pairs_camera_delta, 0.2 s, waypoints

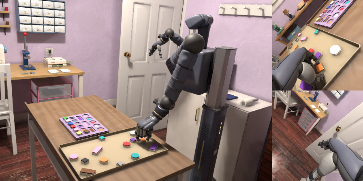R 161 -294 1967, -8 95 30, -74 -26 63, 96, tips 15 -12 123, 21 106 124, 4 106 125, -13 107 122, -28 104 102. L 36 245 1196, -8 95 30, 95 -2 33, 20, tips 14 -22 124, 15 -71 125, 7 -44 75, -10 -40 66, -21 -39 59. Camera 616, 8 -95 -30

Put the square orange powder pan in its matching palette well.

R: position x=+0 y=+0 z=+0 rotation rx=+0.0 ry=+0.1 rz=+0.0 | L: position x=+0 y=+0 z=+0 grip=-1 thumb thumb_x=+1 thumb_y=-2 thumb_z=+0 index index_x=+0 index_y=+2 index_z=+0 middle middle_x=+0 middle_y=+0 middle_z=-1 ring ring_x=+0 ring_y=+0 ring_z=+0 little little_x=-1 little_y=+0 little_z=+0
